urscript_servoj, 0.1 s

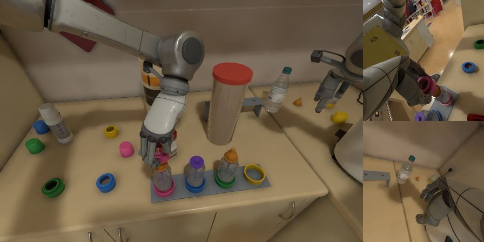R joints 121 104 -117 113 -108 75 -103, 514 -496 223, 0 0 -100, 70 -71 0, 45, tips 14 20 134, 26 81 136, 7 82 135, -11 44 71. L joints 117 31 -109 95 -35 89 35, 417 3 201, 0 0 -100, 87 -50 0, 48, tips 13 -17 134, 26 -82 135, 7 -81 135, -12 -46 60. Torso joints 741. Base. Head -8 42. Camera 138 -14 546, 73 -10 -67, -14 -99 0
servoj([2.1079, 1.8221, -2.0400, 1.9752, -1.8792, 1.3047, -1.7949]) # right
rq_move(144) # right
set_thumb([0.014, 0.020, 0.134]) # right
set_index([0.026, 0.081, 0.136]) # right
set_middle([0.007, 0.082, 0.135]) # right
set_ring([-0.011, 0.044, 0.071]) # right
servoj([2.0457, 0.5360, -1.9107, 1.6533, -0.6119, 1.5614, 0.6115]) # left
rq_move(137) # left
set_thumb([0.013, -0.017, 0.134]) # left
set_index([0.026, -0.082, 0.135]) # left
set_middle([0.007, -0.081, 0.135]) # left
set_ring([-0.012, -0.046, 0.060]) # left
set_torso([0.741])
set_base([0.000, 0.000, 0.0000])
set_head([-0.1373, 0.7338])

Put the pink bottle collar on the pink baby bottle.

set_thumb([0.013, 0.020, 0.134]) # right
set_index([0.026, 0.081, 0.135]) # right
set_middle([0.007, 0.081, 0.135]) # right
servoj([2.0235, 0.5254, -1.9195, 1.6511, -0.6298, 1.5422, 0.6099]) # left
rq_move(175) # left
set_thumb([0.017, -0.053, 0.125]) # left
set_index([0.024, -0.065, 0.132]) # left
set_middle([0.007, -0.063, 0.130]) # left
set_base([0.000, 0.000, 0.0003])
set_head([-0.1350, 0.7315])
